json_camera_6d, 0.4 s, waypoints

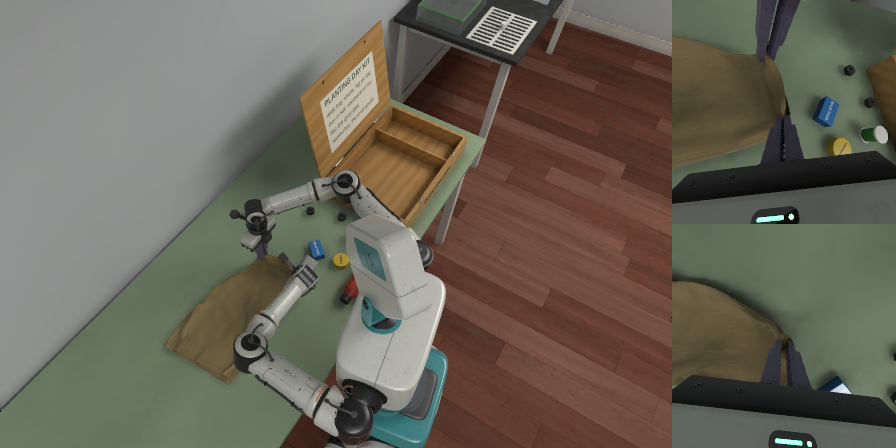R -261 109 1812, -2 58 82, 54 -68 50, 10. L -138 169 1771, -18 4 98, 57 -81 13, 3. Base. Camera 1621, 0 -58 -81
{"right": {"position": [-0.261, 0.109, 1.812], "rotation": [-0.843, -0.449, 0.296, 0.538, -0.682, 0.496], "gripper": 0.010}, "left": {"position": [-0.138, 0.169, 1.771], "rotation": [-0.803, -0.584, -0.121, 0.570, -0.811, 0.133], "gripper": 0.003}, "base": [0.000, 0.000, 0.000]}

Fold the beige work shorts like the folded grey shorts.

{"right": {"position": [-0.280, 0.108, 1.753], "rotation": [-0.840, -0.478, 0.255, 0.537, -0.668, 0.516], "gripper": 0.005}, "left": {"position": [-0.157, 0.168, 1.712], "rotation": [-0.797, -0.589, -0.133, 0.570, -0.807, 0.153], "gripper": 0.000}, "base": [0.000, 0.000, 0.000]}
